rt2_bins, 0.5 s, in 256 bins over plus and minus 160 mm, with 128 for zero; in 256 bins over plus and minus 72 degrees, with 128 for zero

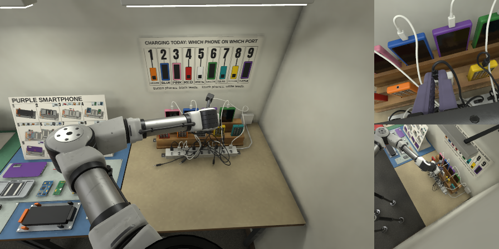R 826 -96 195, 73 -4 -68, -5 -100 1, 8. Base. Head -3 44. Camera 252 -4 725, 72 -3 -69, -5 -100 0

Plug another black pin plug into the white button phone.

0 136 127 113 128 124 131 255 128 128 128 128 128
